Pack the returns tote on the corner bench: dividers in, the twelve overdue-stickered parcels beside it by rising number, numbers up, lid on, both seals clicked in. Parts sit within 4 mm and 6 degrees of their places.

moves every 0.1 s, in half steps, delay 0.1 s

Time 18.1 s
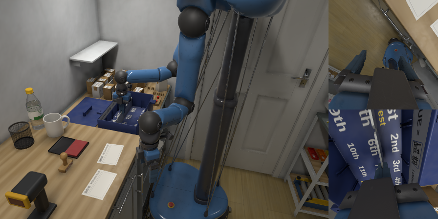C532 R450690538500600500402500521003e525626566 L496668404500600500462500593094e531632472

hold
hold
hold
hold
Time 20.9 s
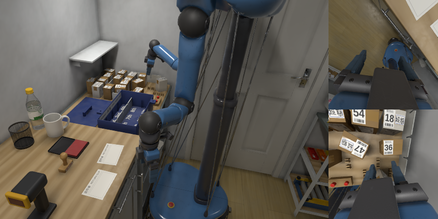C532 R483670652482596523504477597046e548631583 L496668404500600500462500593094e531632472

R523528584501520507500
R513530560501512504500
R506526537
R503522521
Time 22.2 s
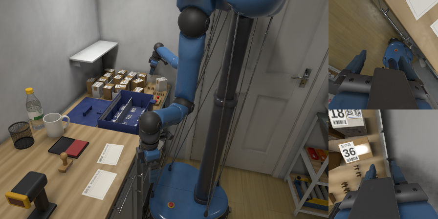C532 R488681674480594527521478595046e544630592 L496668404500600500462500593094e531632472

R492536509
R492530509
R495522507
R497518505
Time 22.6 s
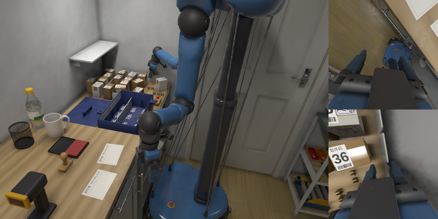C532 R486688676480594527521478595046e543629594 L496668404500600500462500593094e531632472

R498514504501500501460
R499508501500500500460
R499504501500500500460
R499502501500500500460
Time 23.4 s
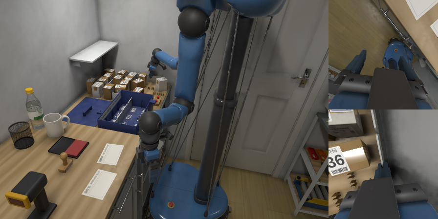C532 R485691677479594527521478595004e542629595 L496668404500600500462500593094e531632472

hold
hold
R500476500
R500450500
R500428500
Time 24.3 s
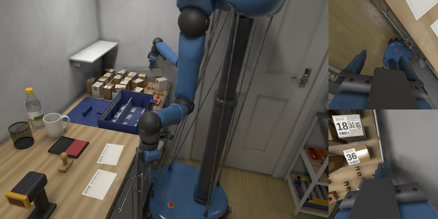C532 R485668677479594527521477595000e541629596 L496668404500600500462500593094e531632472

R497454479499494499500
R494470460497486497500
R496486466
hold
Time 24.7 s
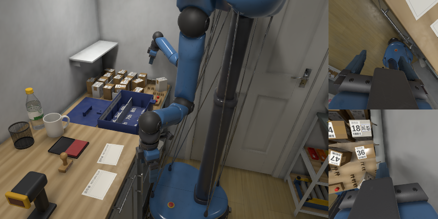C532 R485661671479595525515478596000e541629595 L496668404500600500462500593094e531632472

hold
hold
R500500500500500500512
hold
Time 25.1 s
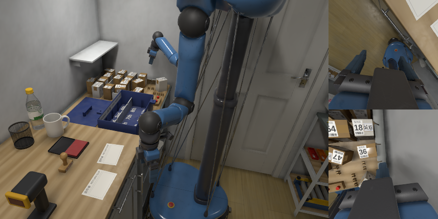C532 R485660670479595524515478597000e541629594 L496668404500600500462500593094e531632472

hold
hold
hold
hold
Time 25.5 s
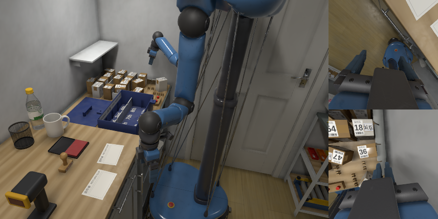C532 R485660670479595524515478597012e542629594 L496668404500600500462500593094e531632472

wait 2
R505510493510504494504
R509520486521508487500
R511530477528510483500
R513536472534512481500
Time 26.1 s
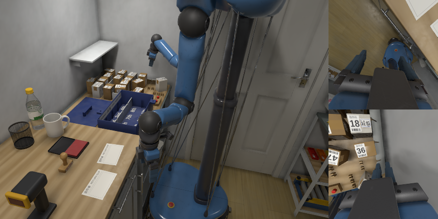C532 R486664668486593535517468593016e543630590 L496668404500600500462500593094e531632472

R514540471537512478500
R516544473535512479500
R514552474535510482500
R514558477534510484500
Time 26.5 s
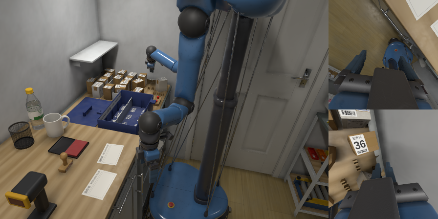C532 R489673662504581559518442579016e549631580 L496668404500600500462500593094e531632472

R511556485528508486500
R509548495520504490500
R505536503513502494500
R505524506506502498500
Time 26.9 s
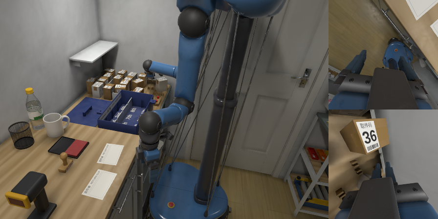C532 R491684659514567573514426566016e552632578 L496668404500600500462500593094e531632472

R504512504501502499500
hold
hold
hold
hold
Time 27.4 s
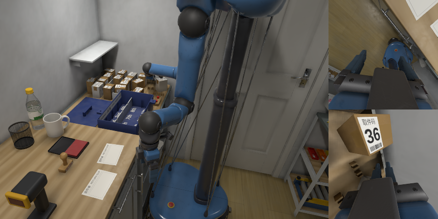C532 R492687660516566574515425564016e551631579 L496668404500600500462500593094e531632472

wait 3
R500500500 L500496500
Re497490503 L500490500e500490500
Re494478502 L500480500e500478500
Re493470504 L500474500e500472500
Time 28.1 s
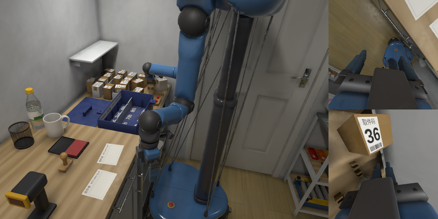C532 R492687660516566573514425564016e550629579 L496665404500600500462500593094e531629472

Re491470505 L500472500e500470500
Re493474504 L500474500e500474500
R500498500 L500482500e500482500
L500492500e500492500
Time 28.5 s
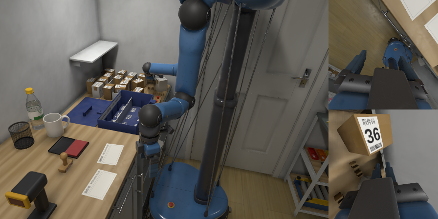C532 R492687660516566573514425564016e549624580 L496660404500600500462500593094e531625472

hold
R500500500
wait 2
R501508510
R503518521
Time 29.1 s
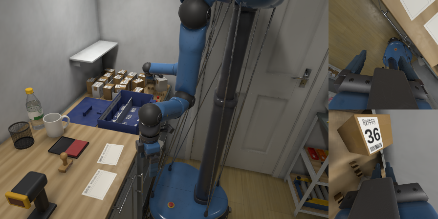C532 R492687660516566573514425564016e548623580 L496660404500600500462500593094e531624472

R504524526
R504524526
R504520523
R505516517
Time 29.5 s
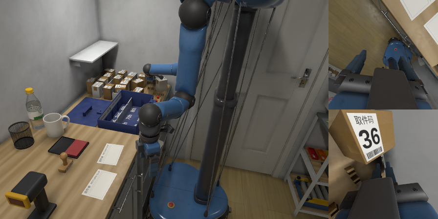C532 R492691665516566573515425564016e546623582 L496660404500600500462500593094e531624472

R503510513
R502506509500500500484
R502506506
R501504504
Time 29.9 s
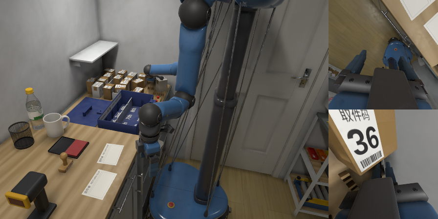C532 R493694668516566573514425564016e544623584 L496660404500600500462500593094e531624472

hold
hold
hold
hold
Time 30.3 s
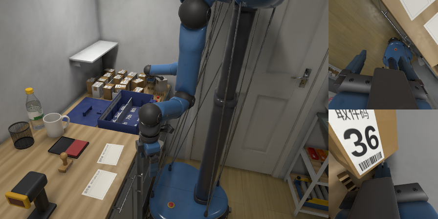C532 R493695669516566573514425564003e543623584 L496660404500600500462500593094e531624472

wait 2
R500482503500498500500
R501464504
R502454506501498501500
R501452504501498501500
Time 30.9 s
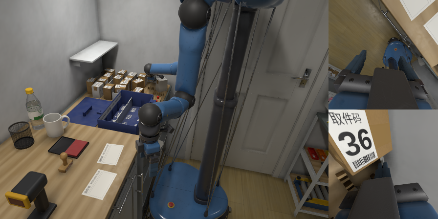C532 R493691669515566573514425565003e545623583 L496660404500600500462500593094e531624472

R500450503500498500500
R501450501
R500450497499498501500
R501450489497498503500
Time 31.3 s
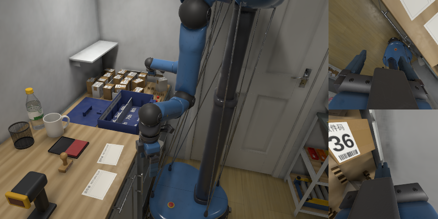C532 R494679670514566574513425565003e549623580 L496660404500600500462500593094e531624472

R501448467490494506500
R499448445481490512500
R499456415473480508500
R499464394464470502500
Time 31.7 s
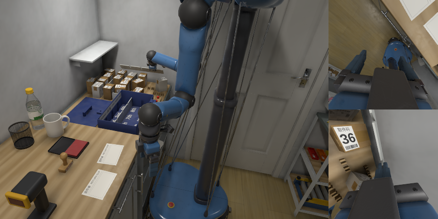C532 R493669663507573568514431571003e554624576 L496660404500600500462500593094e531624472

R497472379460460498500
R495478371458452495500
R492482368462448493500
R490484368468446494500
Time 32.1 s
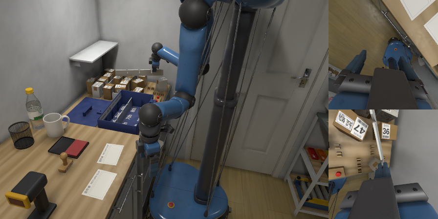C532 R493662634490590542485457589003e568622569 L496660404500600500462500593094e531624472

R485484369472442493500
R479482371476440492500
R471484371481432488500
R465488373486424481500
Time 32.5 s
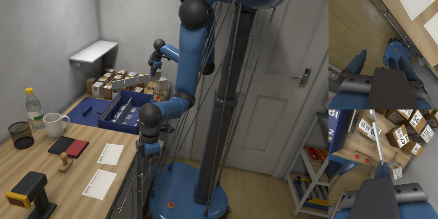C532 R489658606483597518445475580003e572622572 L496660404500600500462500593094e531624472

R459492376486424478500
R455496380486430478500
R453500384484442482500
R455502392484456488500
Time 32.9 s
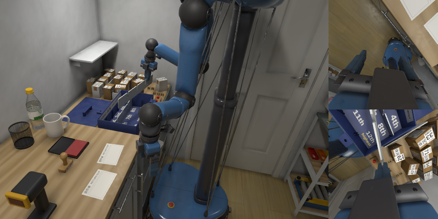C532 R482656582491600503411491545003e562623576 L496660404500600500462500593094e531624472

R466510413489470494500
R475518436495484497500
R484520461496494498500
R491518478
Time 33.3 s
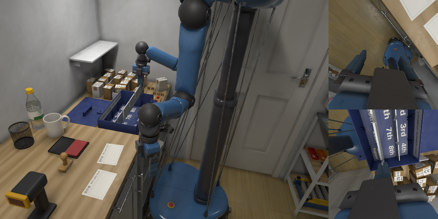C532 R474658562498600494402500522003e550624576 L496660404500600500462500593094e531624472

R495512491
hold
R500500500
hold
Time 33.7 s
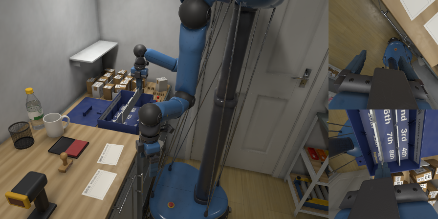C532 R473661560499600493402500522003e550624576 L496660404500600500462500593094e531624472

hold
R501498501491500502500
R503500503484498503500
R503510503489500502500
R501520501496500501500
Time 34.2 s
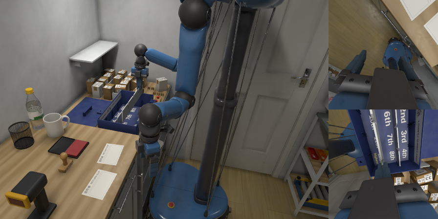C532 R473661560497599487402500521003e551624577 L496660404500600500462500593094e531624472

R501518504
R501510507
R501514504501500499500
R500524500
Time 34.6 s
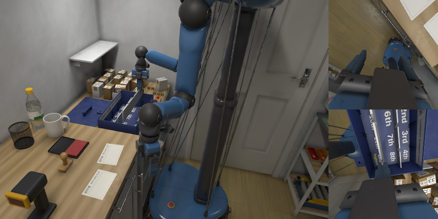C532 R473664561497599485402500521003e553624577 L496660404500600500462500593094e531624472

R500530497504500499500
R500532497507500499500
R500532497507500499500
R500528497
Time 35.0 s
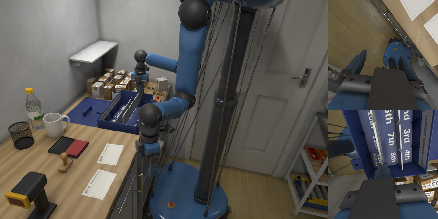C532 R473671561498599489402501521003e553624577 L496660404500600500462500593094e531624472

R499524499
R499522499
R500522500
R500518500
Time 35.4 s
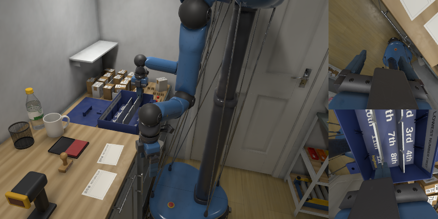C532 R473676561498599490402501521003e553624577 L496660404500600500462500593094e531624472

R500510500
hold
hold
R500514500
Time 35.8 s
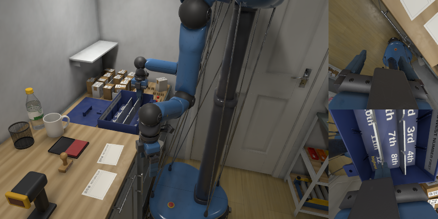C532 R473679561498599490402501521003e553624577 L496660404500600500462500593094e531624472

R500528500
R501538501
R500540500
R500534500
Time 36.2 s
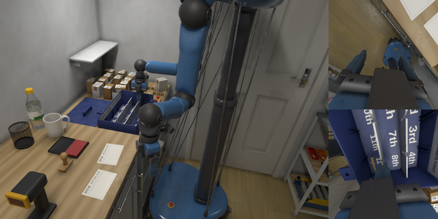C532 R473684561498599490402501521003e553624577 L496660404500600500462500593094e531624472

R500524500
R500514500
R500508500500500500510
R500506500500500500509
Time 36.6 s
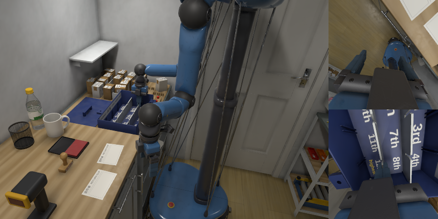C532 R473690561498599490402501521003e553624577 L496660404500600500462500593094e531624472

hold
hold
hold
hold
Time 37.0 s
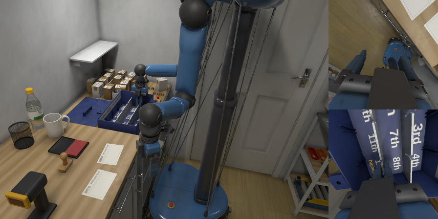C532 R473690561498599490402501521012e553624577 L496660404500600500462500593094e531624472

hold
hold
hold
hold
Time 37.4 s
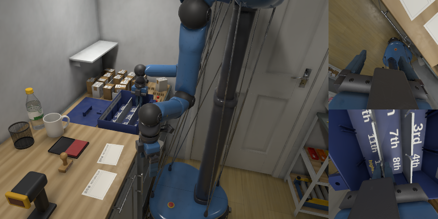C532 R473691561498599490402501521012e553624577 L496660404500600500462500593094e531624472

hold
hold
hold
hold
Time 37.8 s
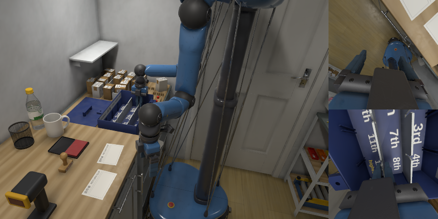C532 R473691561498599490402501521012e553624577 L496660404500600500462500593094e531624472

hold
R500480500
R499460501500502500503
R497450505501506499500
